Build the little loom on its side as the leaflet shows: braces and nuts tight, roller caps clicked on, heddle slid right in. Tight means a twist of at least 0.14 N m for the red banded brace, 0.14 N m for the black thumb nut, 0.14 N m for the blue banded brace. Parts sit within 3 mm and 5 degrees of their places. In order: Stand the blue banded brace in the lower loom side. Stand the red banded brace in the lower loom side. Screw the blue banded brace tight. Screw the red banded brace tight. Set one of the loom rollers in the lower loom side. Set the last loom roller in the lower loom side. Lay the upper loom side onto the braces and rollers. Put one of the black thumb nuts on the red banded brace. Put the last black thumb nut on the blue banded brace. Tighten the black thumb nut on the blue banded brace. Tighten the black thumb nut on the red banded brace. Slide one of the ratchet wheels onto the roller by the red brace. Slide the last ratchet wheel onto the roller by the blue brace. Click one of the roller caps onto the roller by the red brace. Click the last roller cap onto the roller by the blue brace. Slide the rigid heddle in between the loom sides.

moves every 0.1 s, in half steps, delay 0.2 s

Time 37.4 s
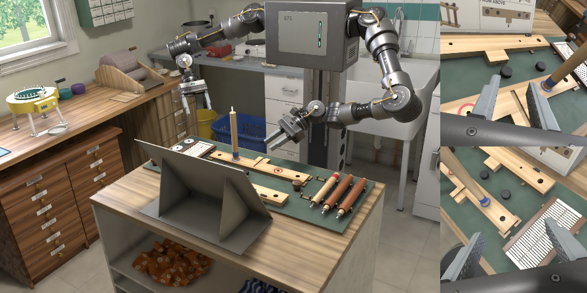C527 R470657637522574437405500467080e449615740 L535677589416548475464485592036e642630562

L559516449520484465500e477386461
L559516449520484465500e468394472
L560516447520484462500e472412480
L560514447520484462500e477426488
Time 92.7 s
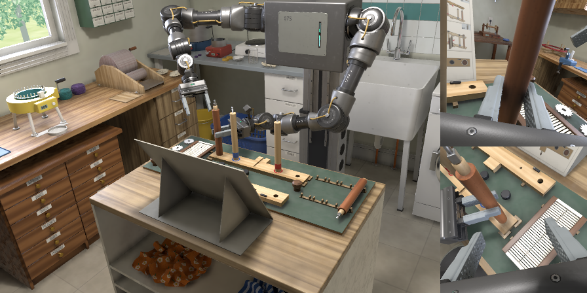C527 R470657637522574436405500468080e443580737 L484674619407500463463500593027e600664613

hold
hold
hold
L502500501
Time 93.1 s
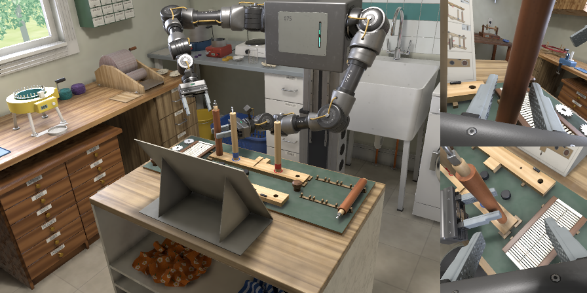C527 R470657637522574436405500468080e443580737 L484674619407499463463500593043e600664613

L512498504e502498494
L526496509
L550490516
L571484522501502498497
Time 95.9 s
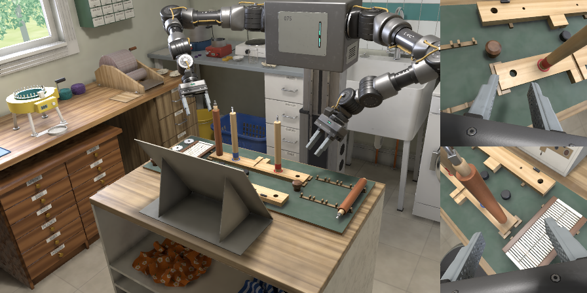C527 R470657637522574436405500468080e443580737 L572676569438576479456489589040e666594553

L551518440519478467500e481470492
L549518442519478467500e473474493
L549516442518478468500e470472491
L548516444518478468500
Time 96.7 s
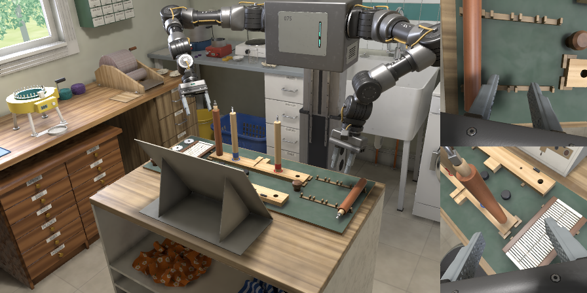C527 R470657637522574436405500468080e443580737 L592683548479597489429493570040e658582551

L533510465512486479500e476514495
L522506476508490486500
hold
L504502498
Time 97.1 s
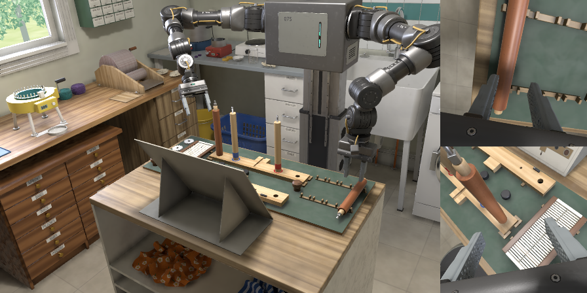C527 R470658637522574437405500468080e443580737 L600686539497600498420498560040e653584550

L502500501
L500500500500500500500
hold
hold
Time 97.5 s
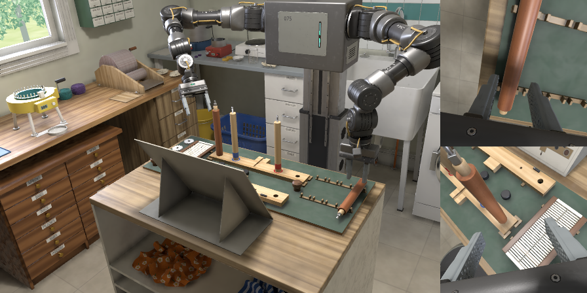C527 R470657637522574436405500468080e443580737 L601686537500600499419500559040e651584550

L498506496
L495516494
L492532487501500498500
L488542482
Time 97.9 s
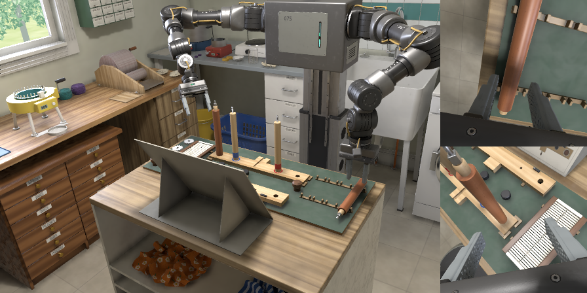C527 R470657637522574436405500468080e443580737 L601687537500600500419500559040e651584550

L487548481
L487548483
L492548487
L496542492
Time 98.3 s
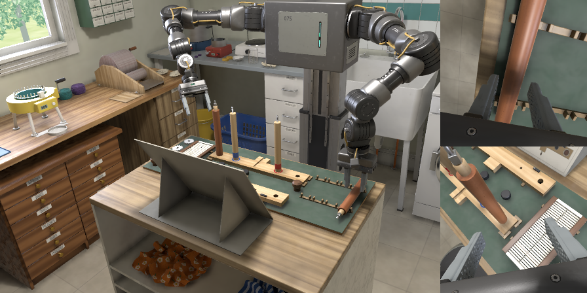C527 R470657637522574436405500468080e443580737 L599694534500600500419500559040e646589550

L498526496
hold
hold
hold
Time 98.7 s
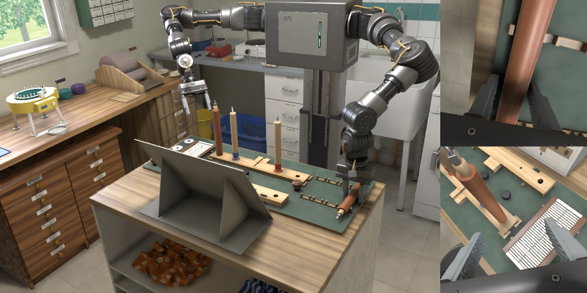C527 R470657637522574436405500468080e443580737 L598702532501600500419500559040e642594550

L502500501500500500460
hold
hold
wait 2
L500498500
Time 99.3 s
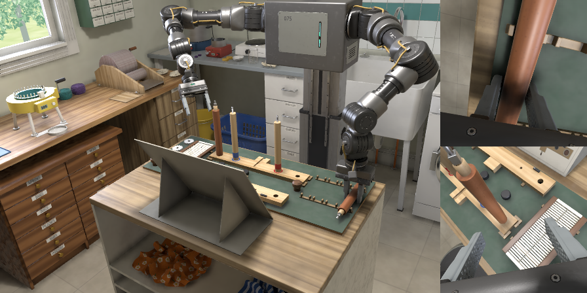C527 R470657637522574436405500468080e443580737 L598702532500600500419500559027e642595550

L500492500
L500480500
L497462500499500502500
L496444502496502505500
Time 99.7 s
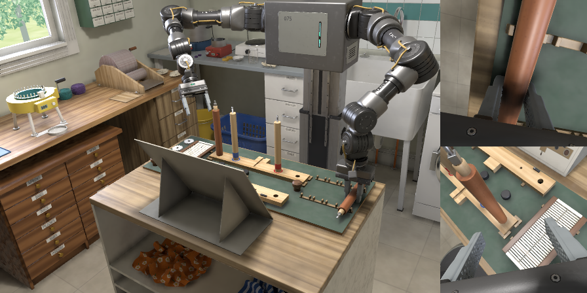C527 R470657637522574436405500468080e443580737 L598702532500600500419500559027e642594550

L491438506495504511500
L486442509492508519500
L478452514487512525500
L474460516483516530500e566482508
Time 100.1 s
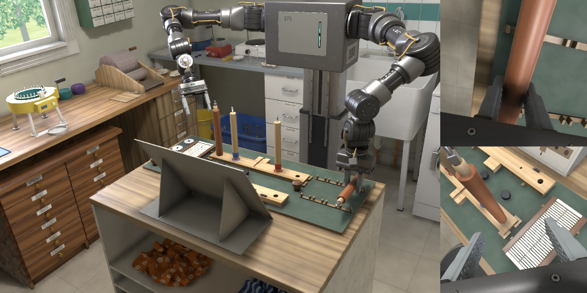C527 R470657637522574436405500468080e443580737 L596691533496600497420498560027e647589550

L471462516481516533500
L473462517483516534500
L472462519481516536500
L472462519481516536500
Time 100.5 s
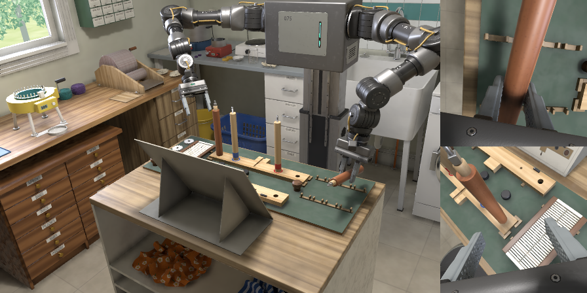C527 R470657636522574436405500468080e443580737 L591683535475596487428490568027e659585551

L472464519483516534500
L470464521483518534500
L469468522481518533500
L466472527481518536500
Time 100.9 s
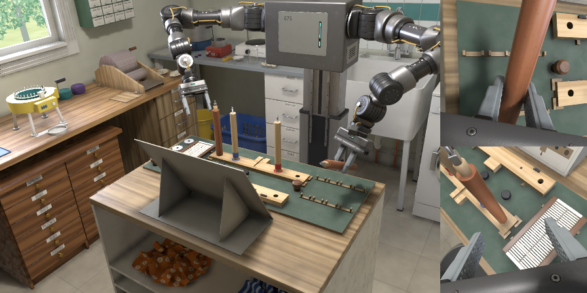C527 R471657637522574436405500468080e443580737 L586676539452586480439484578027e673587555

L463476530481516536500
L461482533481516536500
L459486537481516536500
L456490540483516534500
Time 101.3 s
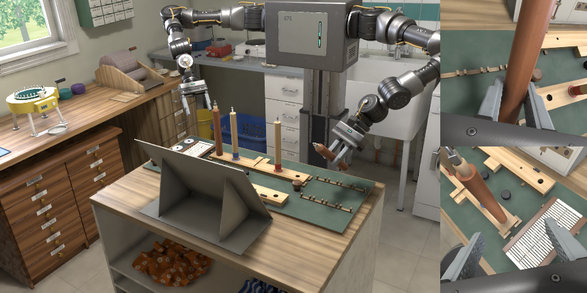C527 R470657637522574436405500468080e443580737 L579671544432569477452482586027e682592559

L457490543480518535500e492544504
L457490543480518535500
L458490541481516536500
L460492542483516534500
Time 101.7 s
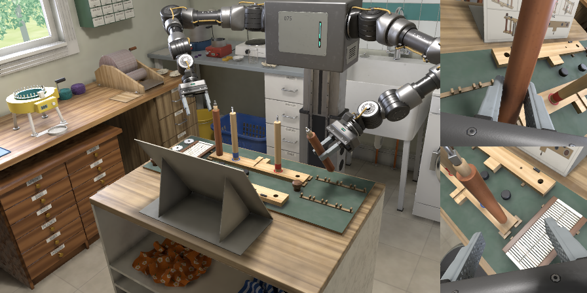C527 R470657637522574436405500468080e443580737 L570668552416549478467484593027e683600561

L460490542483516534500
L460490542480516535500
L460490542480516535500
L462490542481516533500
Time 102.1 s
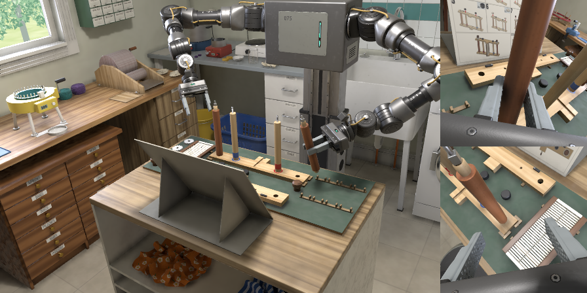C527 R470657637522574436405500468080e443580737 L562667560405525483480490598027e679610561

L469500537486514529500
L478514526490510520500
L489518515495504511500
hold
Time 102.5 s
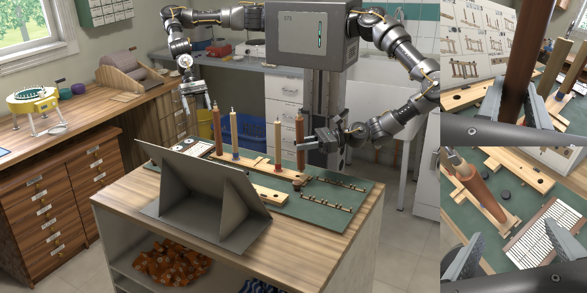C527 R470657637522574436405500468080e443580737 L555666568400503491491499600027e672622563

hold
L500500500
hold
hold
L500504503
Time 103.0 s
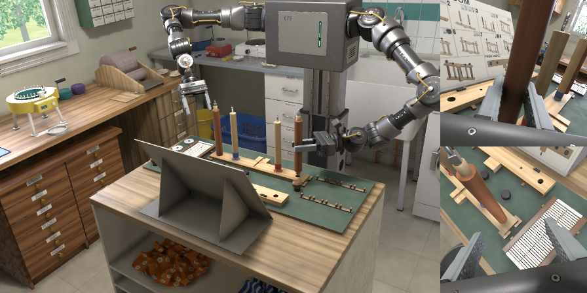C527 R470657637522574436405500468080e443580737 L554668569400500492492500600027e669626564

L500508503
L500512503e491504499
L502512501
L500512500
L500512500
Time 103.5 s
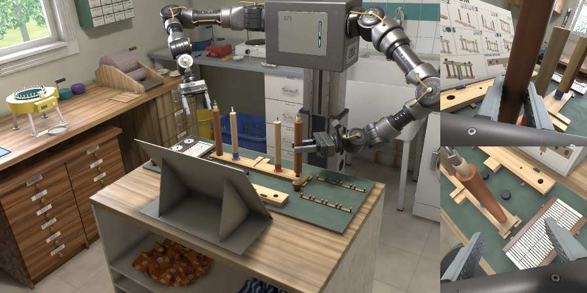C527 R470657637522574436405500468080e443580737 L554669569400500492492500600027e668627564

L500508500
hold
hold
hold
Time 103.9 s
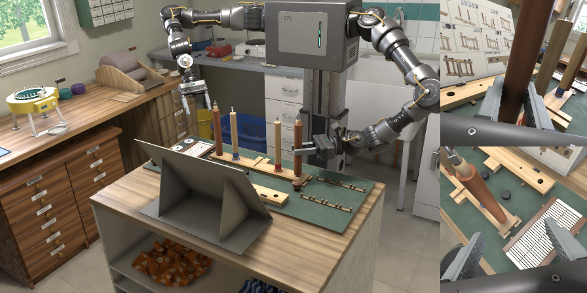C527 R470657637522574436405500468080e443580737 L554672569400500492492500600027e667628564

L502504501
L502508501
L502512501
L500512500
hold
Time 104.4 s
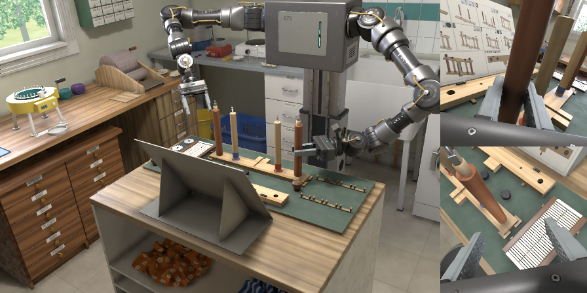C527 R470657637522574436405500468080e443580737 L554673569400500492492500600027e667629565

L500502500500500500516
hold
hold
hold
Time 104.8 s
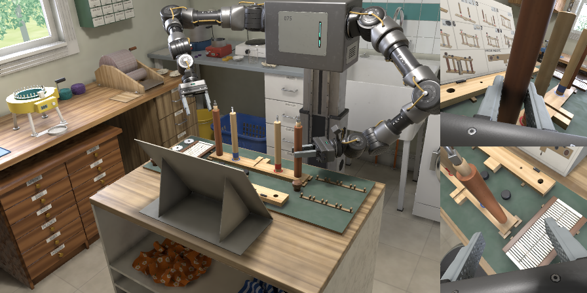C527 R470657637522574436405500468080e443580737 L554674569400500492492500600035e667630565

R501500498 L503500500
R500506490502496501500 L514498501
R498516476503490502500 L529496501
R495530452505482504500 L547492500500502497500
R493542431506476505500 L559490493498504496537
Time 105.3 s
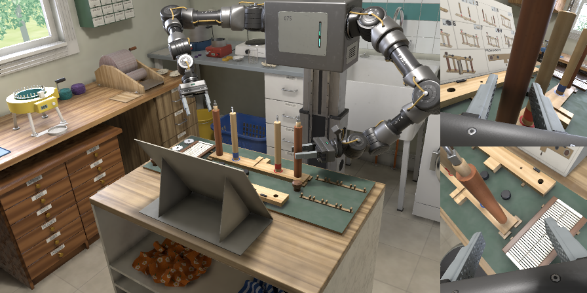C527 R470658636522574437406500467080e443580736 L555674569400500492492500600043e667630565

R492550415510470507500e500504374 L554490477497508490500
R491554407510468507500e509504361 L536492460495512484500e533438485
R489556406509468509500 L513494441493516475500e513426475
R488556407509468509500 L497498429492518470500
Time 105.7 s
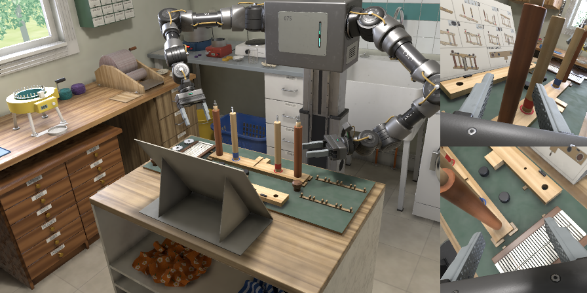C527 R469665624529578444412499453080e442581718 L565672568400503495495501600060e676624565

R487558409509466509500 L489502423490520466500
R488556410510468507500 L489500420490522466500
R489554413510470507500 L490500419490522466500
R490548419507472507500 L489502423490520466500
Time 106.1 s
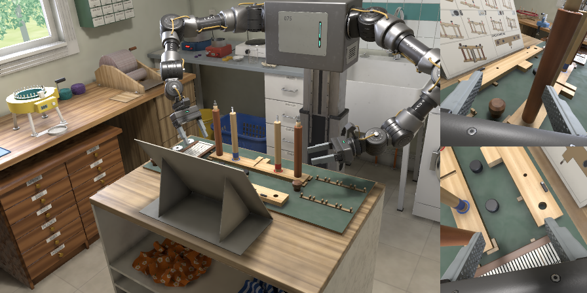C527 R467676606536583457425499434080e447584690 L566672555403522506507506600080e677610560

R492536440505478506500 L482506435490520466500
R494524461504486505500 L473510448490520466500
R495510484 L459516468489520465500
L447522481489520465500
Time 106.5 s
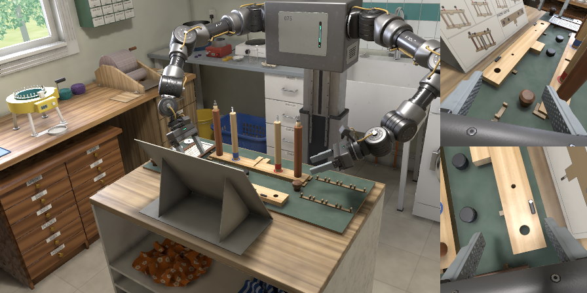C527 R466686590541586469439500420080e461592666 L564673540412543517523509597080e668600555

R496500502 L438528497489520465500
R497500500500500500500 L431534507490522466500
L427538512490522466500
L427538512490520466500e361496511
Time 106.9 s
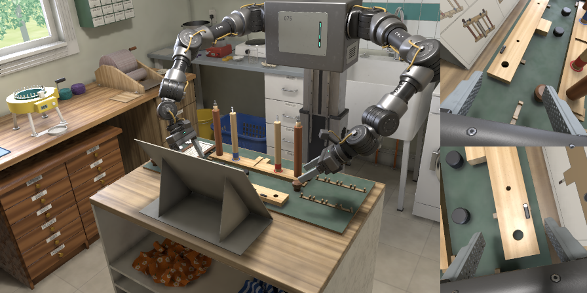C527 R465687588540587471441500419080e464594662 L555677535427563525538509592080e649594550

L433534511490518466500e366504522
L437530512491518469500e368506533
L451522509492514477500e393506531
L466514505495510484500e426512528
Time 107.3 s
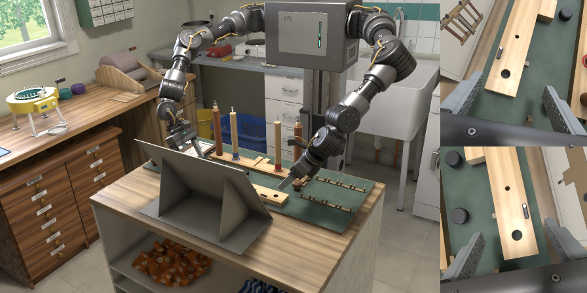C527 R465687588540587471441500419080e464594662 L541684537447580529552503585080e622593552

L486508502e465510514
R503500500
hold
hold
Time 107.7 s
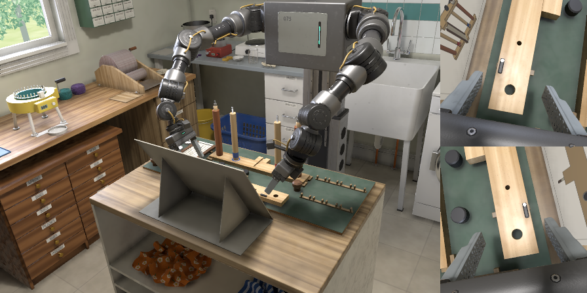C527 R465687588541587471441500419080e464594662 L533687539460586530559499581080e606595557

hold
R508518496 L491518506
R517536487 L485536511498500499500
R523546485 L481546516
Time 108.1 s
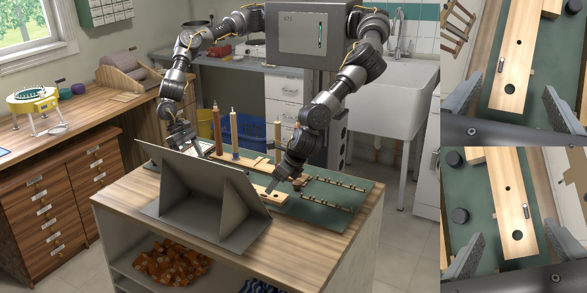C527 R465687588540587471441500419080e464594662 L534687538460586530559500581080e606594557

R519540484 L482540512
R517536487 L483536513499500502500
R515530489497500500500 L486530512
R511520495 L490518507
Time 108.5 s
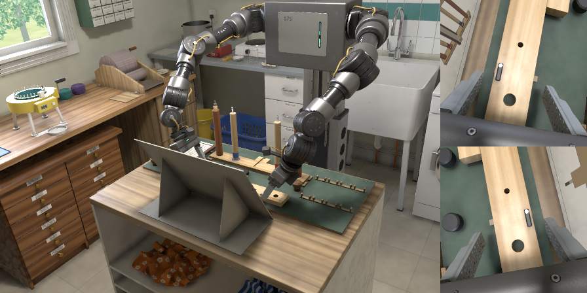C527 R468695586541587471441501419080e468601658 L530695541460587529559500581080e601600559

hold
hold
hold
R500498500500500500460 L502500501500500500460
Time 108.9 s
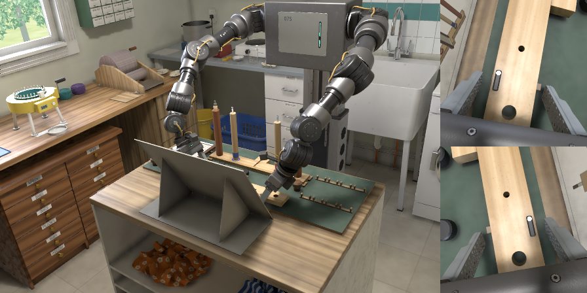C527 R471699584540587470442500419080e470605657 L528699542459587529559500581080e599604561

R500498500500500500460 L502500501500500500460
R500500500500500500460 L500500500500500500460
R500500500500500500460 L500498500500500500460
R500500500500500500490 L500498500500500500490
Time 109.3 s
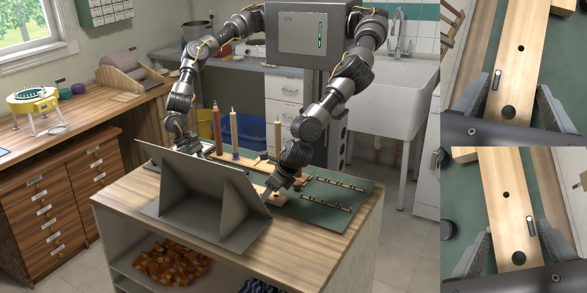C527 R471699584540586470441499419058e470605657 L528699542459587529559500581057e599604561

R500500500500500500490 L500498500500498500490
R500498500500500500490 L500498500500500500490
R502488501 L500488500
R503474502 L500472503
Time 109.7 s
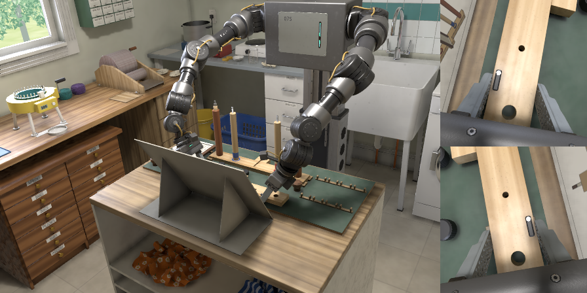C527 R470699584541586470442499419055e470605657 L528699542459587529559500581055e599604561

R504448505 L504446505
R507426510 L507426510
R511404515e461424533 L511406515
R515398521 L515398521
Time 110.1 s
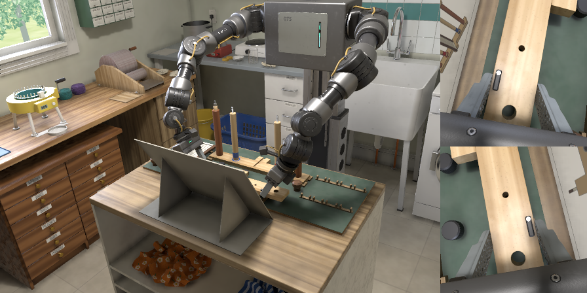C527 R471693585540587470441499419055e468600659 L528693543460587529559501581055e601600559

R518392523 L518392523
R520392527 L520390527
R523388529 L522388531
R525386530 L524386532
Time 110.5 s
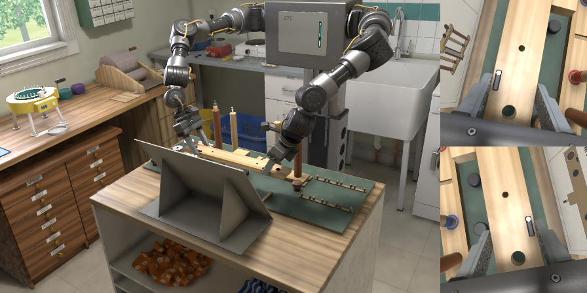C527 R474673588539587470441499419055e460585665 L531673546460587528559501581055e609584555

R527384532 L525386533
R525390533 L525390533
R529398536 L527398537
R532410541 L531410542
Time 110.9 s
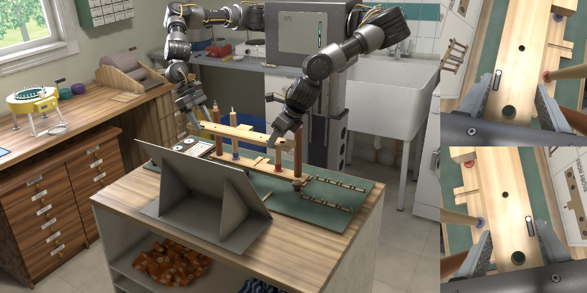C527 R478651594539587470441499419055e456569675 L536651552460587528559501581055e620568553

R540430551 L537430551
R544450559 L541450559
R549472565 L546472566
R549488565 L548490567
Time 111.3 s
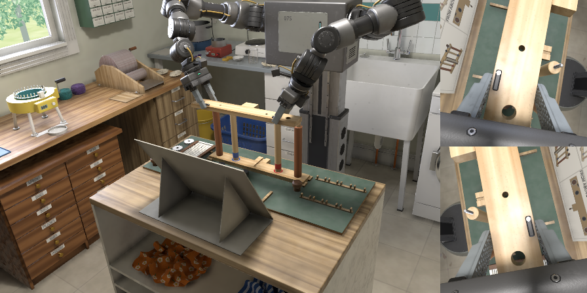C527 R485635603539587470441499419055e454558684 L542635561460587528559501581055e629557554

R540506554e486502539 L539508555e538500498
R529516538e491508523 L528516540
R516514519e493508513 L515514521
Re496508505
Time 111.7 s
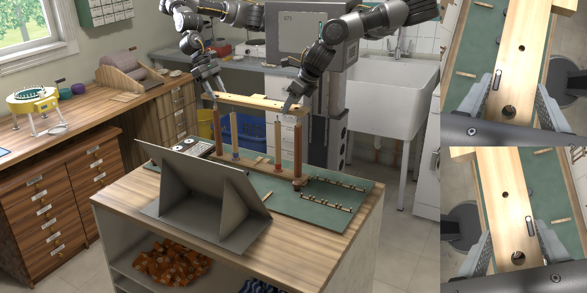C527 R493634615539587470441499419055e451556694 L551634573460587528559501581055e639555554

R502500501500500497500
hold
R502498501
L500498503502500504500
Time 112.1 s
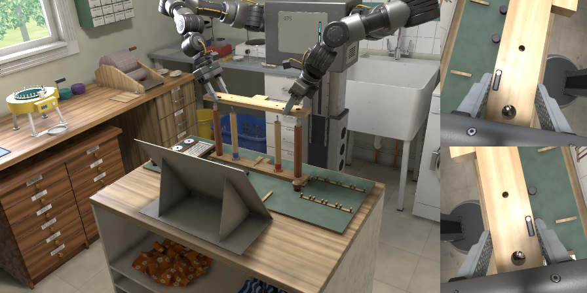C527 R494635616540587471441500419055e450556695 L552635574460587529559500581055e640555554

R500500500498498496500
R501504498 L500502500
R501508498498500496500 L500506497
R501510498 L498510499
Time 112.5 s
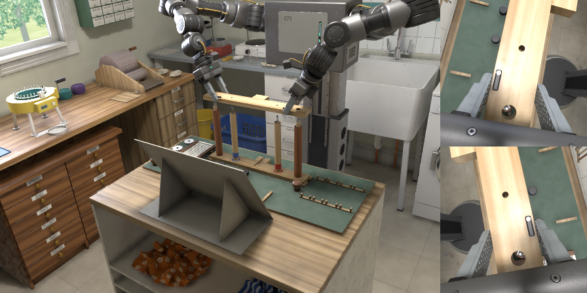C527 R494635616540587471441500419055e450557695 L552635574460587529558500581055e641555554

R501512498 L500512500
R503516500 L502516501
R503518500 L502518501
R502518501 L499518502
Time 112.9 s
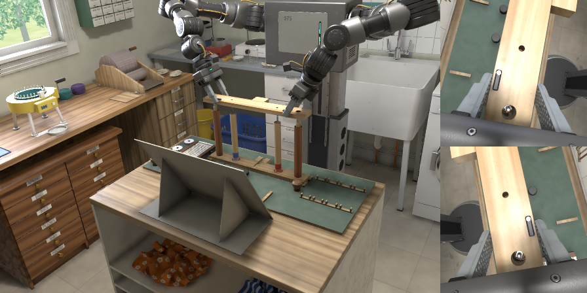C527 R494638616541586470441500419055e449558695 L552638574460587529559500581055e640556553

R500516500 L499516502
R500510500 L499510502
hold
hold
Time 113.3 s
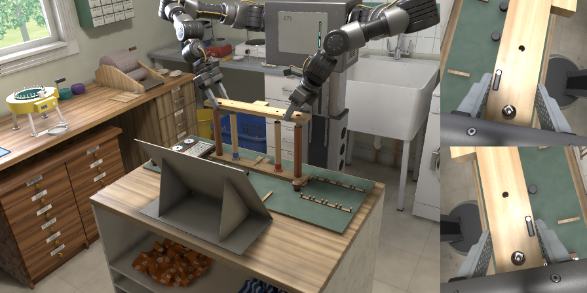C527 R494642616541586470441500419055e449560694 L552641574460587529559500581055e640559553

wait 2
R502506501 L499506502
R502514501 L499512502
R503516500 L499516502
R501514498 L500514500
